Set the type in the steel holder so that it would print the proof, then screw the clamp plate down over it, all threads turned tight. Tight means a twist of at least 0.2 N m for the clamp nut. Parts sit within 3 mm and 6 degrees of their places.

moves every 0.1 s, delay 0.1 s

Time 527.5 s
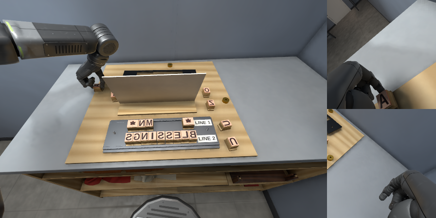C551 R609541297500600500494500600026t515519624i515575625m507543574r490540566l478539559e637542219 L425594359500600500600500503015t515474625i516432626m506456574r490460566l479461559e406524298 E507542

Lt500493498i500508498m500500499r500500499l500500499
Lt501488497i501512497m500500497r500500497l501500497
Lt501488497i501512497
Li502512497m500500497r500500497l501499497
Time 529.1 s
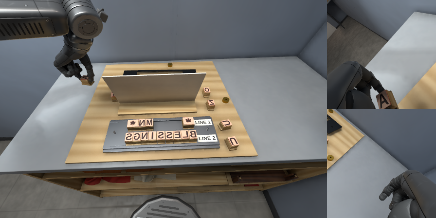C551 R609541297500600500494500600026t515519624i515575625m507543574r490540566l478539559e637542219 L429570339500600498596500473014t515473624i516433625m506455563r490458556l478458551e395511283 E507542

L518486458497516499500r499498499
L521488458497517499500
L524491460498517499500
L528493462498517499500
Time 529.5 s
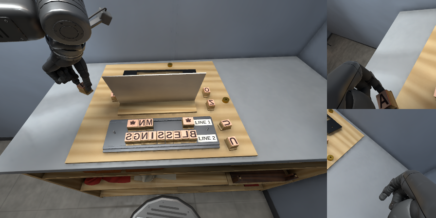C551 R609541297500600500494500600026t515519624i515575625m507543574r490540566l478539559e637542219 L438565323500600495587498451014t515473624i516433625m506455563r489457556l478458551e391508276 E507542

L531496465497516498500
L535498468497517498500e512486500
L538501472497517498500
L541503476498517498500
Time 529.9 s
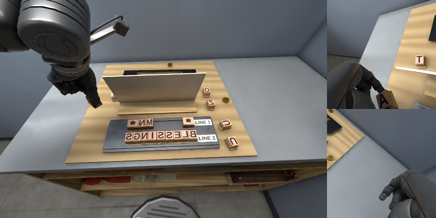C551 R609541297500600500494500600026t515519624i515575625m507543574r490540566l478539559e637542219 L451565311500600492574495433014t515473624i516433625m506455563r489457556l478458551e393505276 E507542

L543505481498517498500
L544506486498517498500
L545508491497517498500e533491516
L546509495497516497500
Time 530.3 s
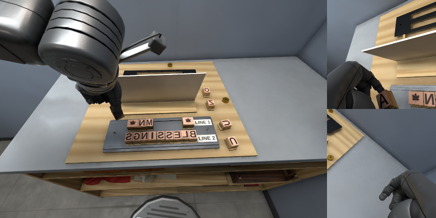C551 R608541297500600500494500600026t515519624i515575625m507543574r490540566l478539559e636542219 L471568303500599489553491416014t515473624i516433625m506455563r489457556l478458551e408499283 E507542

L546510499498516497500
L545511503498517497500
L544512506498517497500
L543512509498517496500e530509517
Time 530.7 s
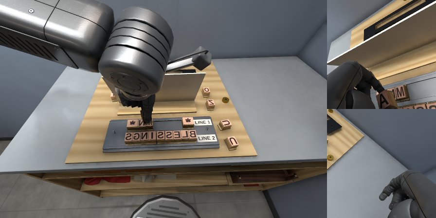C551 R608541297500600500494500600026t515519624i515575625m507543574r490540566l478539559e636542219 L490572304500599486532487406014t515473624i516433625m506455563r489457556l478458551e422500291 E507542

L542513512499516496500e528510516
L541515514499516497500e527512516
L532517513499514497500
L521518510499510497500
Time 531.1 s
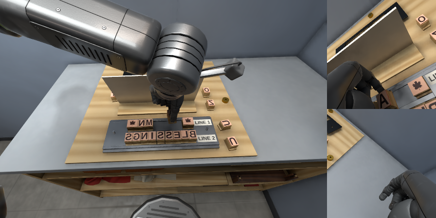C551 R608541297500600500494500600026t515519624i515575625m507543574r490540566l478539559e636542219 L507579309500599484509484402014t515473624i516433625m506455563r489457556l478458551e433505297 E507542

L509514505500505498500
L502507502
hold
hold
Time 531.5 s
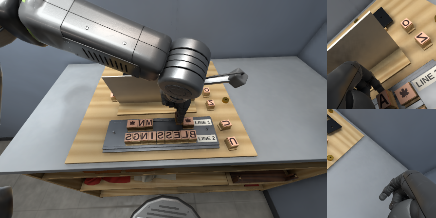C551 R608541297500600500494500600026t515519624i515575625m507543574r490540566l478539559e636542219 L510583311501599483505483401014t515473624i516433625m506455563r489457556l478458551e434507299 E507542

hold
hold
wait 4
L498505499
L497511499
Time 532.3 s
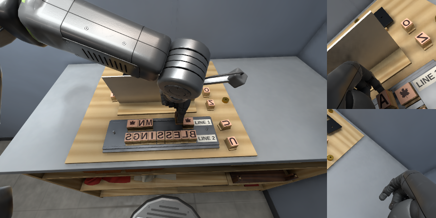C551 R608541297500600500494500600026t515519624i515575625m507543574r490540566l478539559e636542219 L510583311501599484505484401014t515473624i516433625m506455563r489457556l478458551e434507299 E507542

L498514499
L500513499
L502510500
L502507500
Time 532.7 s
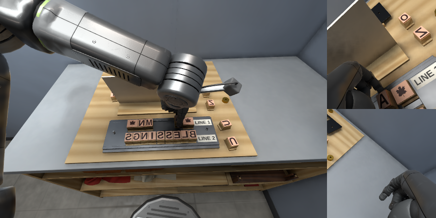C551 R608541297500600500494500600026t515519624i515575625m507543574r490540566l478539559e636542219 L510589311501599484505483401014t515473624i516433625m506455563r489457556l478458551e436510301 E507542

L501504500
L500501500
L500499501
L500499502
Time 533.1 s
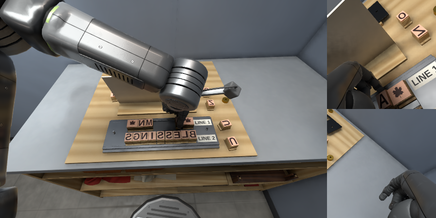C551 R608541297500600500494500600026t515519624i515575625m507543574r490540566l478539559e636542219 L510590311501599483505483401014t515473624i515433625m506455563r489457556l478458551e436511302 E507542

L500499502
L499500502
L499500500503500500500
L499501499506500500500
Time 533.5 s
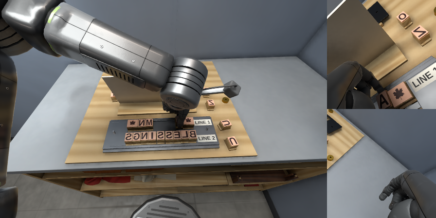C551 R608541297500600500494500600026t515519624i515575625m507543574r490540566l478539559e636542219 L510591312501599485505485401015t515474624i515434625m506455563r489457556l478458551e437511302 E507542

L499501497507500500500
L499501497506500500500t502490498i501507498e508494497
L499501497506500500500t500497500i500502500
L499500496505500500500t500501500i500499500
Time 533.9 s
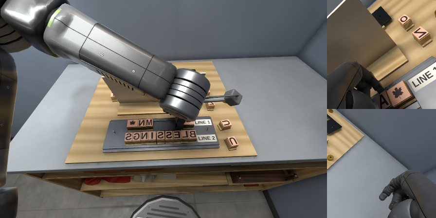C551 R608541297500600500494500600026t515519624i515575625m507543574r490540566l478539559e636542219 L510591311500600493505492400015t515474624i515434625m506455563r489457556l478458551e439510301 E507542

L499500498503500500500t500501500i500499500
Lt500502500i500499500
L499499500t500502500i500498500
Lt500504500i500496500
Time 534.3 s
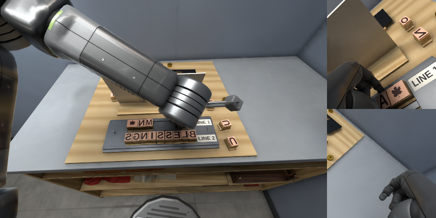C551 R608541297500600500494500600026t515519624i515575625m507543574r490540566l478539559e636542219 L510591311500600496505496400018t514476624i515432625m506455563r489457556l478458551e440509301 E507542

hold
Lm500501504r500502504l500501503
Li500499500m500500506r500501503
Lt501500500i500499500m500500506r501503504l501503504
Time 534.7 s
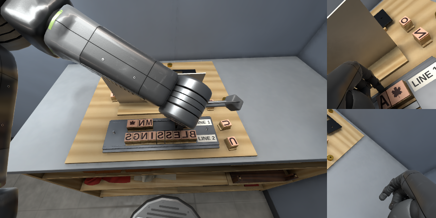C551 R608541297500600500494500600026t515519624i515575625m507543574r490540566l478539559e636542219 L510591311500600496505496400023t514480624i515428625m506456566r490458558l478459553e440509301 E507542

R494499500500497500500 L499494499m500501505r501502504l501502503
R485499503500492500500 L499486499m500501504l501500502
R473499506500485500500 L493477497501501500500t500502500i500498500m500501503r500500502l501500502
R461498510500478500500 L482471492501502500500m500500502r500500502
